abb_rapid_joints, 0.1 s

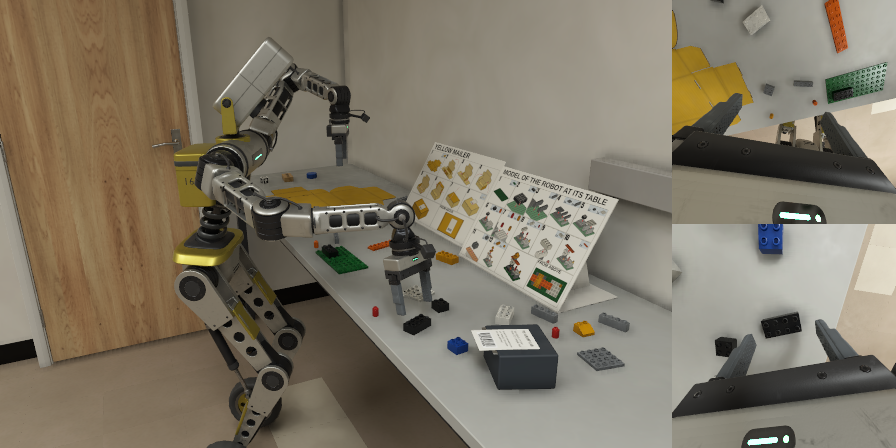R joints 72 49 -67 58 67 -84 48, 573 -447 66, 15 -13 -98, -65 -76 0, 84. L joints -21 136 39 120 131 -78 49, 341 215 267, 0 0 -100, 0 -100 0, 110. Torso joints 369. Base. Camera 550 -1600 644, -12 94 -32, 99 12 -4
T_ROB_R: MoveAbsJ [72.4,48.7,-67.1,57.9,66.5,-83.9,47.6], vmax, fine, tool0;
T_ROB_R: g_MoveTo 83.6;
T_ROB_L: MoveAbsJ [-21.1,135.7,39.4,119.7,131.5,-77.7,49.3], vmax, fine, tool0;
T_ROB_L: g_MoveTo 110.0;
Set_torso [368.9];
Set_base [0.0,0.0,0.0];

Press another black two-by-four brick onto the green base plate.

T_ROB_R: MoveAbsJ [72.3,48.8,-67.1,58.2,66.5,-83.9,47.7], vmax, fine, tool0;
